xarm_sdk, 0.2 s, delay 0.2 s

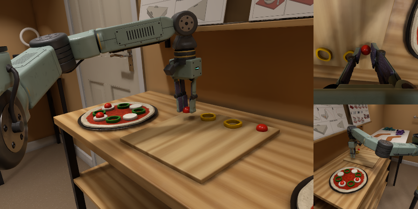R 705 282 56, 0 0 -100, -39 92 0, 27. Base. Camera 344 -388 300, 35 89 -29, 92 -38 -8
arm.set_servo_cartesian([705.2, 282.1, 56.3, 180.0, 0.0, -156.7])
arm.set_gripper_position(192)
base.move(0.0, 0.0, 0.0)

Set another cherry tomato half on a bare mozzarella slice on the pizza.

arm.set_servo_cartesian([700.6, 292.2, 64.9, 180.0, 0.0, -155.3])
arm.set_gripper_position(179)
base.move(-0.1, 0.0, 0.0)
